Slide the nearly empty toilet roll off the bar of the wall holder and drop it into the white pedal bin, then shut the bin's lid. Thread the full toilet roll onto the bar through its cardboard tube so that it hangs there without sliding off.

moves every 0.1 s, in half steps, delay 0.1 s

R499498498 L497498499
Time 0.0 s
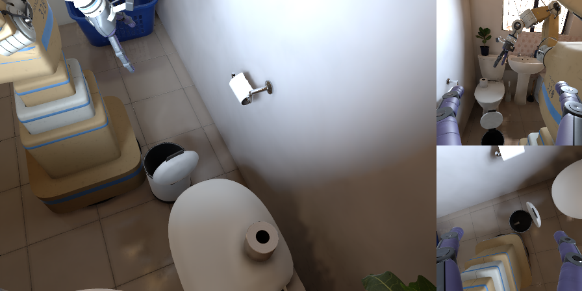C556 R441654427533591524509522403126t500426646i500574647e379572370 L394627528531507405406489469126t500575646i500426647e320644613

R501496497502500499500
R507492496505504497500
R523486493513512494500
R540478487521520492500e509526469
R555472479528528488500e512540453
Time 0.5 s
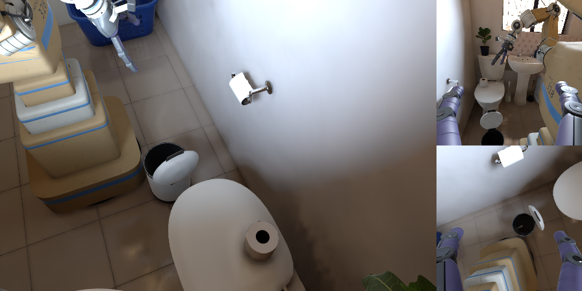C556 R445652426537588528504529404126t500426646i500574647e379574368 L394627528531507405406489469126t500575646i500426647e320644613

R565472469532534488500e516552447
R576474460539540489500e520566443
R583484452542546490500e526578440
R588498443544550494500e534590443
R587516441544552498500e545600451
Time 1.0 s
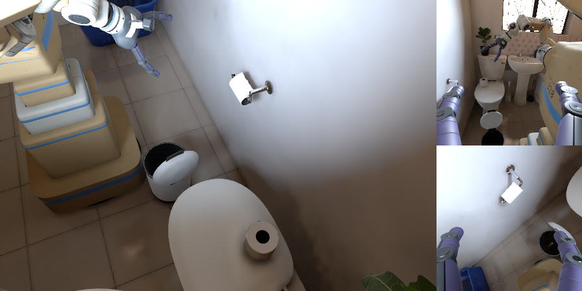C556 R469646414559571539472563428126t500426646i500574647e386595350 L394627528531507405406489469126t500575646i500426647e320644613

R585540446542552504500e554608461
R580564460538548510500e567614478
R575584480534544514500e579614496
R564594503525538519500e587608512
R555602529517532521500e595604533
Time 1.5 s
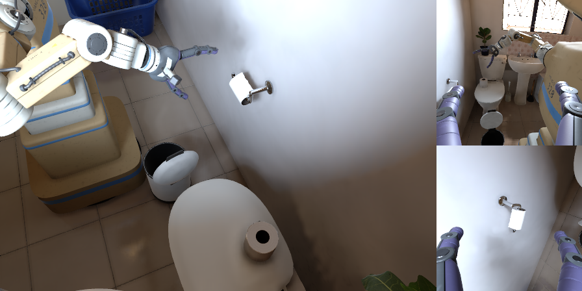C556 R491665406567565536442576471126t500426646i500574647e404625345 L394627527531507405406489469126t500575646i500426647e320644613

R544602552510526520500e594592549
R535596570503520519500e592578563
R526578579496512513500e588558577
R519562582489508510500e582542582
R514546580485504505500e573530587
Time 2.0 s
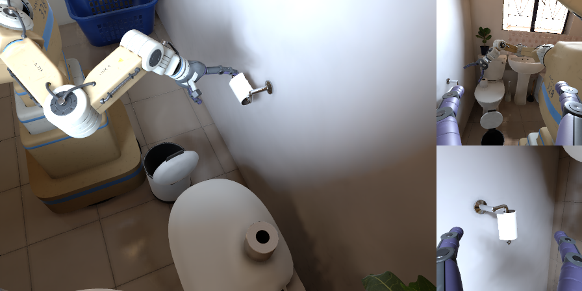C556 R500688422561574528427567483126t500426646i500574647e423641358 L394627527531507405406488469126t500575646i500426647e320644613

R510530573483502502500e561516581
R506518562484500499500e548506572
R504510552487498496500e536502563
R503504541489498496500e527498549
R502498530492498497500
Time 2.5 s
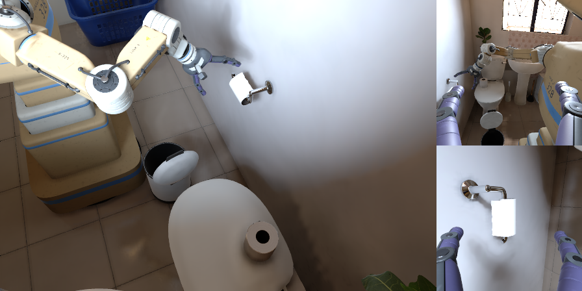C556 R502695440561577517427563473126t500426646i500574647e439645380 L394627528531507405406489469126t500575646i500426647e320644613

R501496515495500498500
R498498505
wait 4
R497496499
R496494497
hold
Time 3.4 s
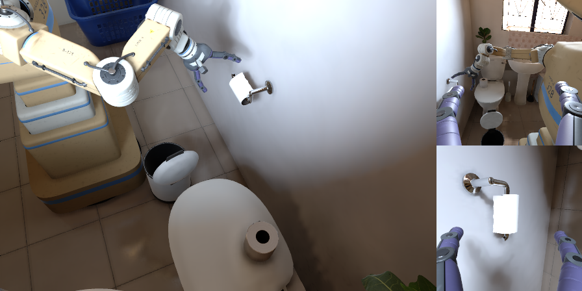C556 R503695443562577515428563472126t500426646i500574647e440645383 L394627528531507405406489469126t500575646i500426647e320644613

hold
hold
R505508502t500512500i500488500
R513518504
R519524506499498498500t500511500i500489500
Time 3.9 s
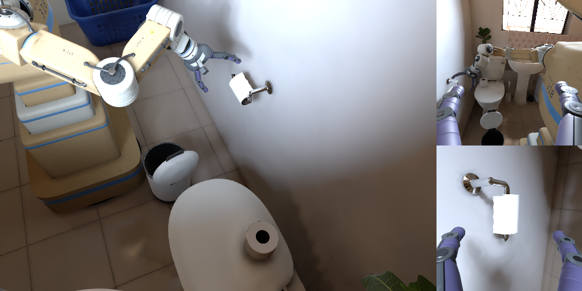C556 R504697443562577515428563472119t500432647i500568647e440645383 L394627528531507405406489469126t500575646i500426647e320644613

R521526505t500507499i500490499
R521526505t500506500i500489500
R519526506t500505500i500489500
R519526506t500506500i500488500
R521526505t500507500i500489500
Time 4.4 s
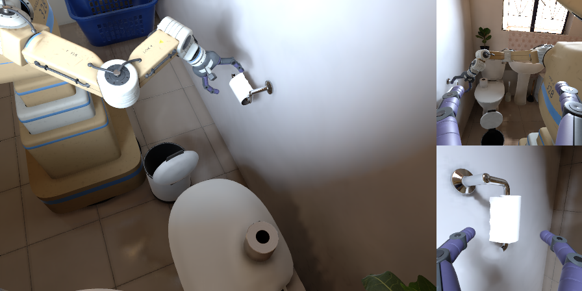C556 R510705445562577515428563470089t500444646i500550647e441650386 L394627528531507405406489469126t500575646i500426647e320644613

R521526505t500508500i500489500
R519526506500498500500t500508500i500495500
R519526506t500508500i500496500
R521526505t500508500
R521526505t500499500i500495499
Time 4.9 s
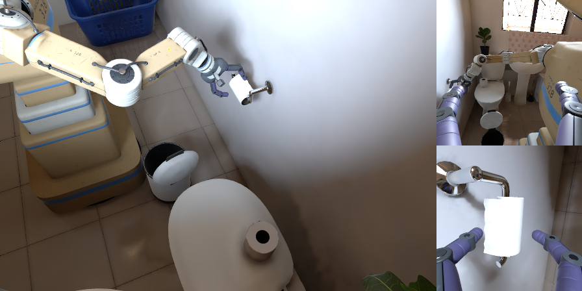C556 R516713446561577515428563470068t500455646i500540647e441652389 L394627528531507405406489469126t500575646i500426647e320644613

R519526506t500509499i500480496
R516522505t500504499i500495499
R513518504499498498500t500514498i500487498
R507510501t500499500i500511502
Rt500497501i500512502
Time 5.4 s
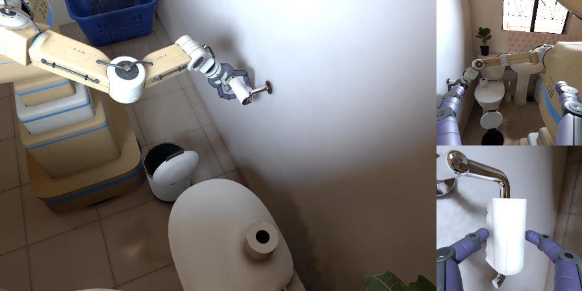C556 R521720448562577515429563469048t500464645i500529645e442655395 L394627528531507405406489469126t500575646i500426647e320644613

Rt500495501i500514501
Ri500506500
Rt500499500i500501500
Rt500501500i500498500
Rt500501500
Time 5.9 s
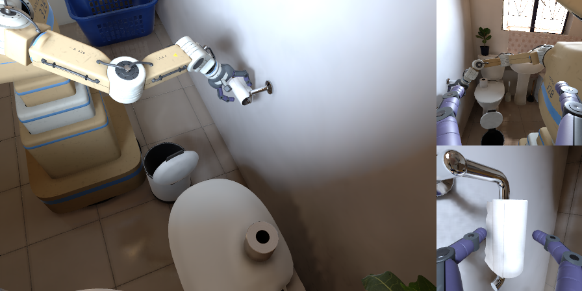C556 R521720448562577515429563469064t500460646i500541647e442655395 L394627528531507405406489469126t500575646i500426647e320644613

Rt500505500i500495500
Rt500505500i500495500
Rt500505500i500495500
Rt500505500i500495500
Rt500505500i500495500
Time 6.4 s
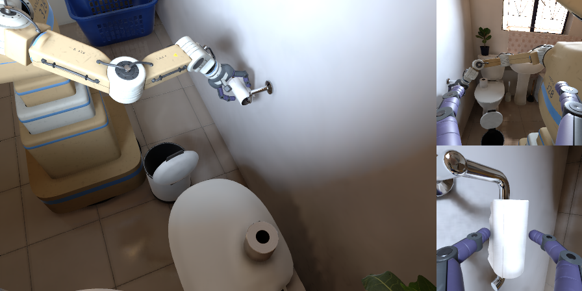C556 R521720448562577515429563469052t500466646i500535647e442655395 L394627528531507405406489469126t500575646i500426647e320644613

Rt500505500i500495500
Rt500505500i500495500
Rt500506500i500495500
Rt500503499i500496499
Rt500506498i500491498
R498490501t500505498
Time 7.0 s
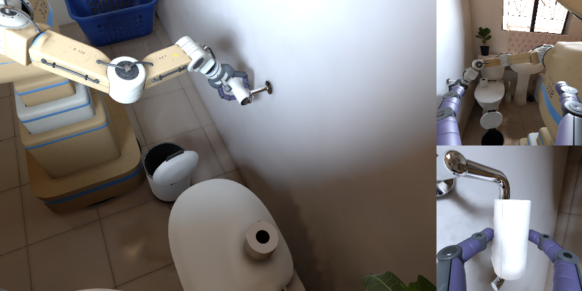C556 R521720448562577515429563469044t500471647i500531647e442655395 L394627528531507405406489469126t500575646i500426647e320644613

R496478502t500507499i500490498
R492474511t500506499
R487482522
R479490542
R472494561
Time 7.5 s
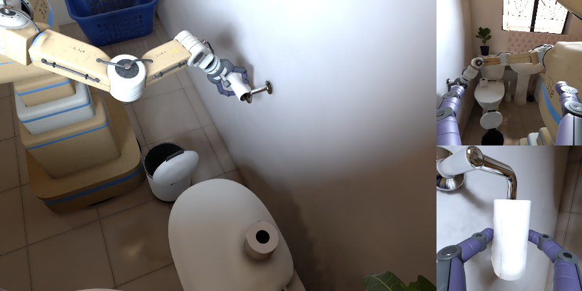C556 R519716451562577515429563469043t500471646i500531647e443654397 L394627528531507405406489469126t500575646i500426647e320644613

R467496573
R465496573
R466496571
R468496570
R470500560500502500500
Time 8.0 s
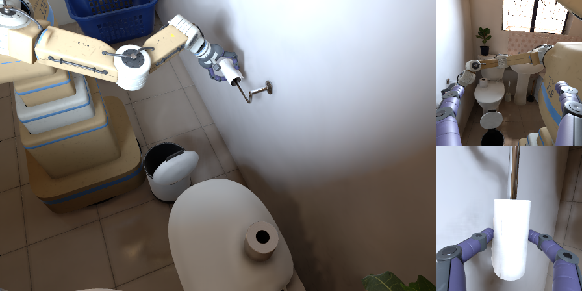C556 R512716469562577515429563469043t500471646i500531647e443655408 L394627528531507405406489469126t500575646i500426647e320644613

R474506542503504501500
R474518520505510502500
R469534500508518503500
R462550488512524505500
R457560481514530506500
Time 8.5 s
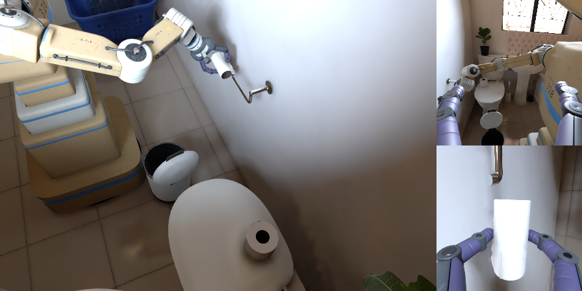C556 R503722478562578512425563479043t500471646i500531647e441662415 L394627528531507405406489469126t500575646i500426647e320644613

R453566479515532508500
R448568477515532508500
R445566471515534508500
R441562467515534508500
R435562463515534508500
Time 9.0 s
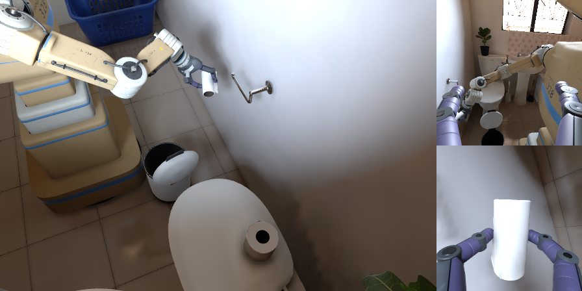C556 R491739473559580505420559509043t500471646i500531647e436672412 L394627528531507405406489469126t500575646i500426647e320644613

R430560459514534506500
R427558456514534506500
R423558454515534508500
R426556455515532508500
R426558455515532508500
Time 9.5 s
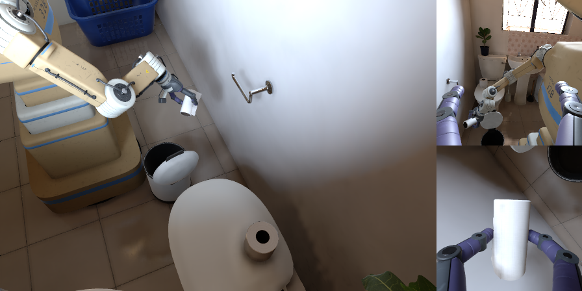C556 R472756461554584498424550543043t500471646i500531647e425684403 L394627528531507405406489469126t500575646i500426647e320644613

R424558455515532508500
R423556454514532506500
R426558455514532506500
R433558455514530506500
R448560459512526505500
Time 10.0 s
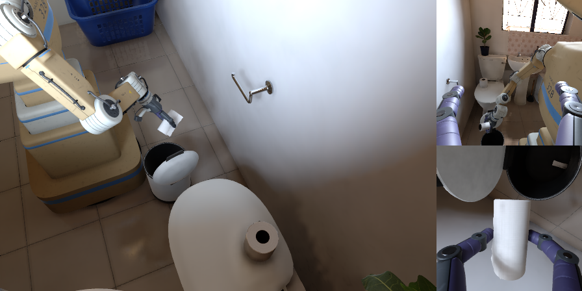C556 R449774448547588495441536572043t500471646i500531647e415690392 L394627528531507405406489469126t500575646i500426647e320644613

R467562465509518504500
R485558474505510502500
R497542481
R501526488
R500510496501500502500
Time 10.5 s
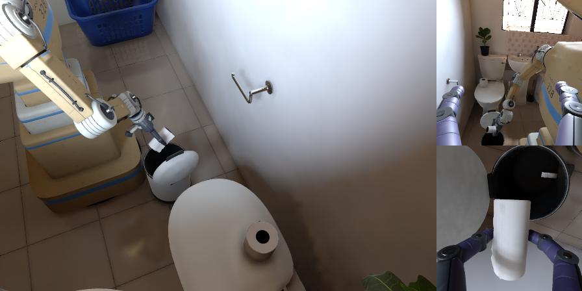C556 R444788441544589494449531581043t500471646i500531647e413691393 L394627528531507405406489469126t500575646i500426647e320644613

hold
hold
hold
R500502500 L499500498
R499512498e497516499 L499512498e508522498
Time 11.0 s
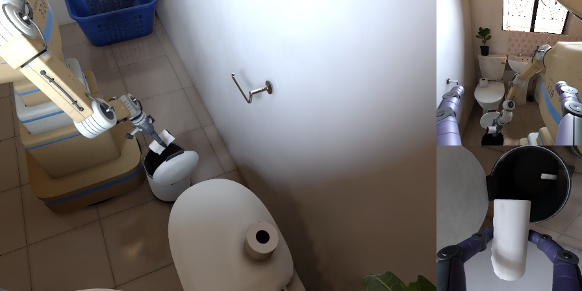C556 R444790440543590494449530581043t500471646i500531647e413692393 L394627528531507405406489469126t500575646i500426647e320644613

R497526499e496534496 L499526498e511542499
R497540499e494546496 L499540498e509552500
R499548498e495548503 L499548498e507554501
R497548499e496548504 L499548498e506554499
R497542499e498544501 L499540498e507548501
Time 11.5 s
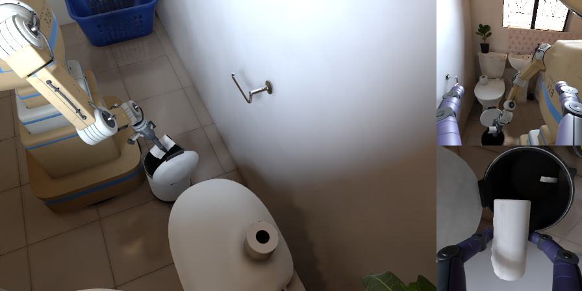C556 R443801440543590494449530581043t500471646i500531647e411703393 L394638528531507405406489469126t500575646i500426647e321657613

R499538498e499542498 L499538498e507544501
R500536500e501542497 L499536498e505544502
R500538500e502544499 L499538498e507548501
R500540500e502544499 L499540498e507550501
R500536500e501542497 L496536497e507548501
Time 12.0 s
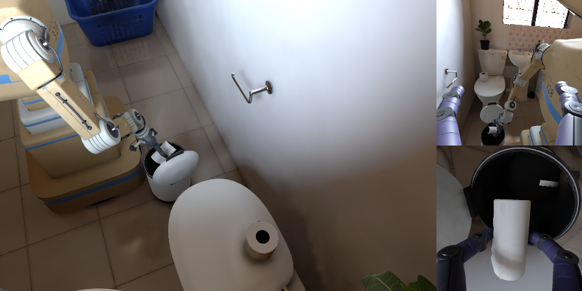C556 R443813440543590494449530581043t500471646i500531647e411715393 L395650528531507405406489469126t500575646i500426647e323670613

R500534500e501542497 L496534497e507546501
R502534499e501542497 L496534497e510548502
R503526501e503540492 L497526499e513546503
R503512501e503528492 L496512497e512532501
Re498512496 Le509516500
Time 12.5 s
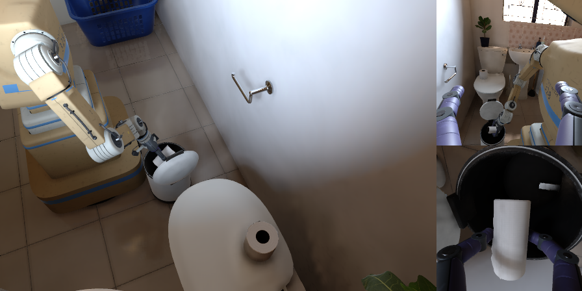C556 R443821440543590494449530581043t500471646i500531647e412724391 L394658528531507405406488469126t500575646i500426647e324680614

hold
hold
hold
hold
Rt500503499i500495499
R499496498t500501500i500499500
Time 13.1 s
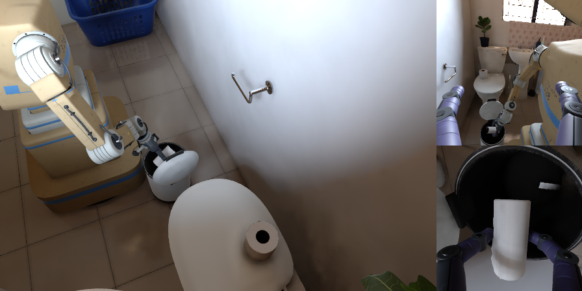C556 R444821440543590494449530581043t500471646i500531647e411726391 L394658528531507405406489469126t500575646i500426647e325681614

Rt500498500i500502500
Rt500496500i500504500
Rt500488500i500511500
R500498500t500485500i500513500
hold
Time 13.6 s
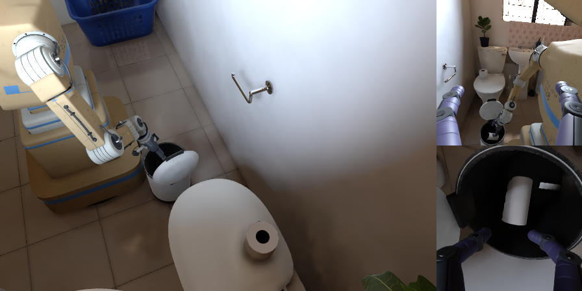C556 R444820440543590494449530581063t500460647i500540647e411726391 L394658528531507405406489469126t500575646i500426647e325681614

hold
hold
hold
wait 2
R499496498
hold
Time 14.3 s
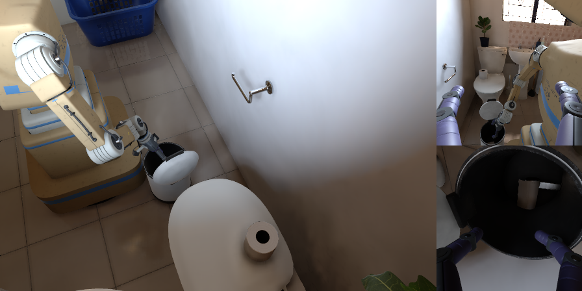C556 R444820440543590494449530581074t500454646i500545647e411725391 L394658528531507405406489469126t500575646i500426647e325681614

R499488498
R502474495
R504452491
R507428487
R508412485
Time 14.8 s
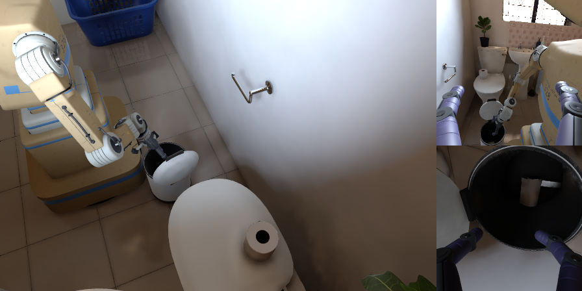C556 R445810438543590494449530581074t500454646i500545647e412722384 L394658528531507405406489469126t500575646i500426647e325681614

R510400484
R510394484499500498500
R512390485
R515394481
R514396475496502497500e385550542
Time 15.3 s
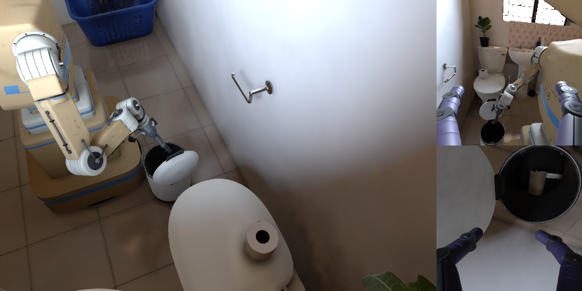C556 R448782435543590495449529581075t500454646i500545647e391727379 L394658528531507405406489469126t500575646i500426647e325681614

R516410470e421534548
R522428464
R528446453
R535462440
R539478436
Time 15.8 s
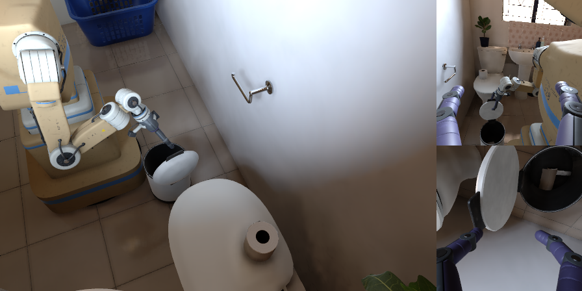C556 R453766425544590494449530581075t500454646i500545647e376734391 L394658528531507405406489469126t500575646i500426647e325681614

R537494439
R528512453
R517530467
R510546479
R503556492
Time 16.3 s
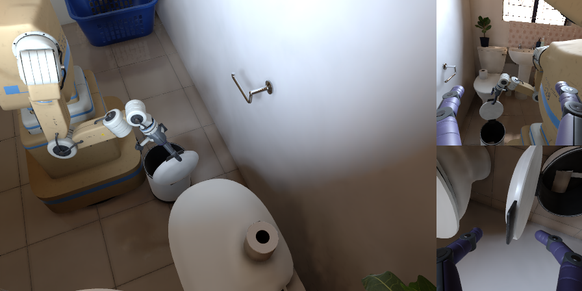C556 R461771413544590493449531581075t500454646i500545647e371736402 L394658528531507405406489469126t500575646i500426647e325681614

R497550504
R491532513496500497500
R481514534494500496500
R469502554492500497500
R456502564490502498500
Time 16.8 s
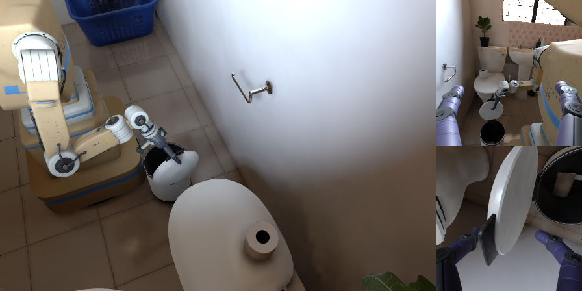C556 R458779418546588489450535579075t500454646i500545647e378730381 L394658528531507405406489469126t500575646i500426647e325681614

R449510568487502497500t500501500e629464494
R448522571486502498500e599494546
R448534580486502498500e570522586
R450546583483502497500t500503500
R453556580483502497500
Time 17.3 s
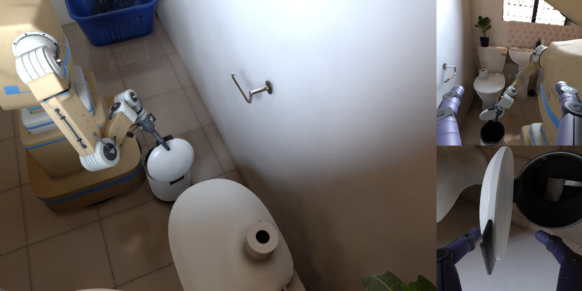C556 R444786438549583474455550574075t500453646i500545647e412724387 L394658527531507405406489469126t500575646i500426647e325682614

R458560573485502496500t500503500
R466558557487502497500
R475552539492502497500
R484538526495500498500t500499500
R488530517
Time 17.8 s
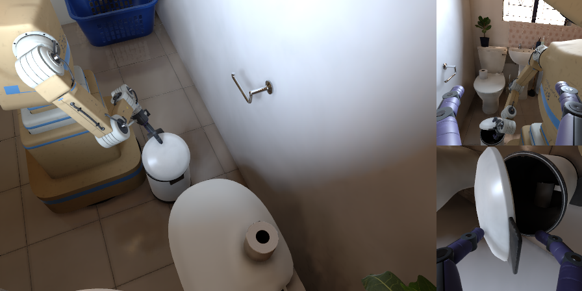C556 R436801452552577463458560568073t500456646i500545647e412729411 L394658528531507405406489469126t500575646i500426647e325681614

R488536517498500501500
R488544517
R490548516498500501500i500499500
R491546513500500500500
R493538508
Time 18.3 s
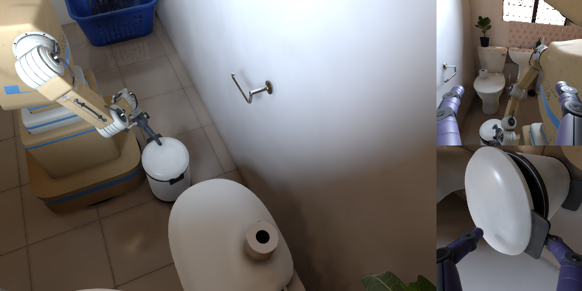C556 R434812456552576461458562566074t500455646i500546647e409731420 L394658528531507405406489469126t500575646i500426647e325681614

R496526504
R497512504
R498502501
Ri500498500
hold
R497496504t500491500i500508500
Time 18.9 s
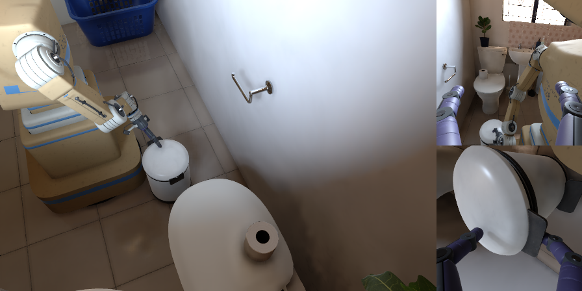C556 R433817457552576462458562567074t500455646i500546647e407731426 L394658528531507405406489469126t500575646i500426647e325681614

R488496517t500478500i500523499
R479492530t500475500i500531498
R478480531502502499500t500483500i500527497
R483466524503504496500t500492499i500510499
R490448512504506496500t500497500i500498501
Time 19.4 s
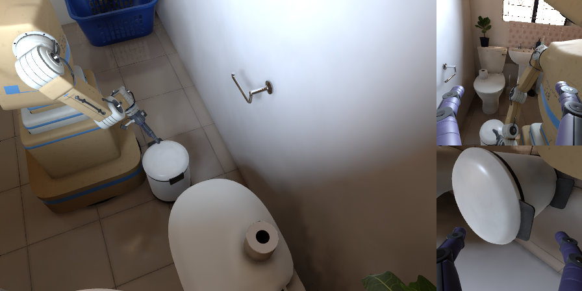C556 R429815463552576462459561568126t500429647i500577645e405731430 L394658528531507405406489469126t500575646i500426647e325682614

R497434499506508495500
R504436482510510493500
R509444464511514490500
R514456444513518487500
R518466424517522485500
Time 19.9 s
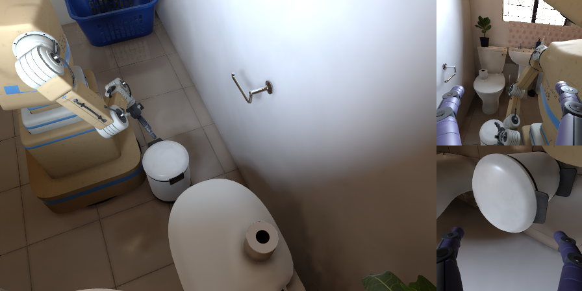C556 R430798457554576464472556578126t500427646i500573646e411730416 L394658528531507405406489469126t500575646i500426647e325682614

R521470409519524484500
R522472402521526483500
R523472399521526483500
R526472400521526483500
R525472398521528483500
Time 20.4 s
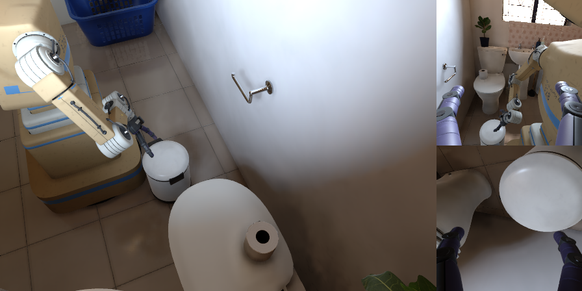C556 R436791432557575466500541591126t500427646i500573647e420721391 L394658528531507405406489469126t500575646i500426647e325682614

R527468397521528483500
R528466401521526483500
R532464403519524484500
R537458405517522485500e515418436
R542452405515520486500e509410437
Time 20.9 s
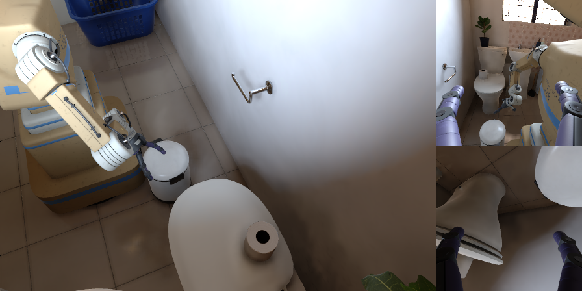C556 R444783407560572466525523594126t500427647i500573647e425706374 L394658528531507405406489469126t500575646i500426647e325682614

R545450410514518488500
R546448419513516491500
R552442420511514490500
R552442425507512492500
R547446438506508495500
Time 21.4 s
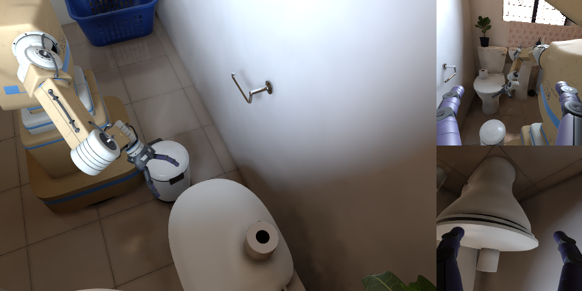C556 R458768384562570466541508591126t500427647i500573647e423681358 L394658527531507405406489469126t500575646i500426647e325681614

R546448448504506496500
R550446453503504496500
R558438451502504499500
R563430446502504499500
R566426444
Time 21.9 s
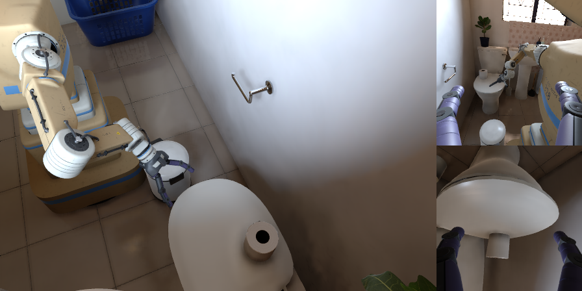C556 R474751369562570466545503589126t500427647i500573647e411667348 L394658527531507405406489469126t500575646i500426647e325681614

R568426448501502497500
R568426452e496482496
R567424451
R567426451499502498500
R570424452501502497500
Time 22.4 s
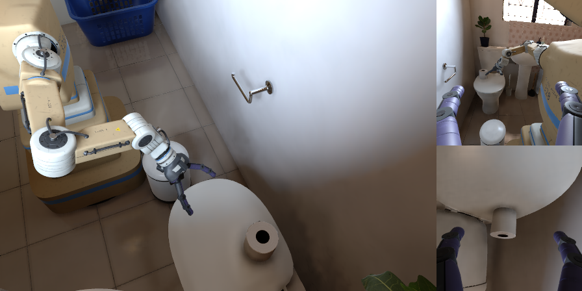C556 R491734356563570466546502589126t500427647i500573647e408663346 L394658527531507405406489469126t500575646i500426647e325681614

R568426452501502497500
R568424452501502497500
R567424451
R563428455499502498500
R559432457
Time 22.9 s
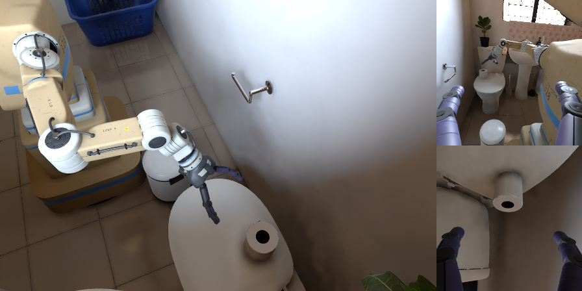C556 R512713341563570466548500588126t500427647i500573647e416664350 L394658527531507405406489469126t500575646i500426647e325681614

R549444464501502497500
R534460474
R518474487
R506484495
hold
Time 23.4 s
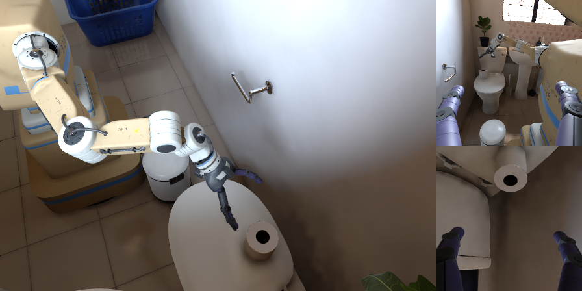C556 R520704335563570466548499588126t500427647i500573647e423664355 L394658527531507405406489469126t500575646i500426647e325681614

R498496501
hold
hold
R498496501
R498494501
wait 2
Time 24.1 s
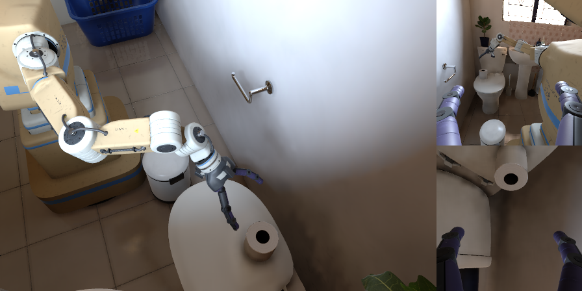C556 R521703335563570465548500587126t500427647i500573647e423664355 L394658527531507405406489469126t500575646i500426647e325681614

hold
R499500503 L498500501
R499508503e504514503 L498510501e504514500
R498520501e505528502 L499522503e507530501
R496534500498500501500e505542502 L499534503e510544502
R498542501e505550502 L498542501500500500500e508550503
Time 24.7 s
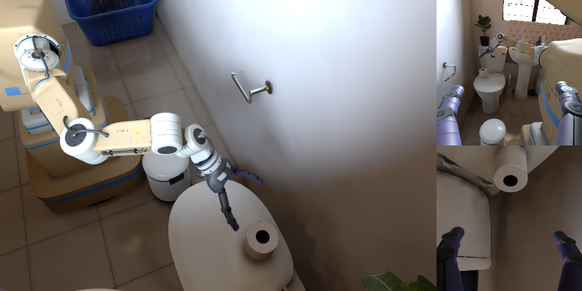C556 R521708335563570465548500588126t500427647i500573647e423669355 L395662527531507405406488469126t500575646i500426647e325687614

R498548501e504552500 L498550501e503554501
R497548499e502550499 L496550502e503552501
R497540499e503544501 L496542502e505546502
R496538502e505544502 L498540501e506546504
R496542502e505546502 L498542501498500501500e508548503
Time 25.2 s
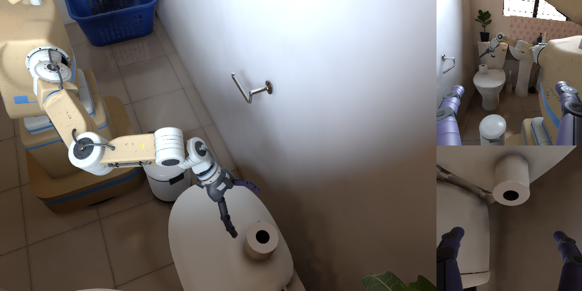C556 R521721335563570465548500587126t500427647i500573647e423682355 L395675528531507405406488469126t500575646i500426647e326700614

R498540501500500500500e505546502 L498542501e508550503
R498536501e505544502 L496540502e508548503
R498538501e504544500 L496540502e508548503
R498540501e504544500 L496542500e508550503
R498538501e503544501 L497538499e511548504
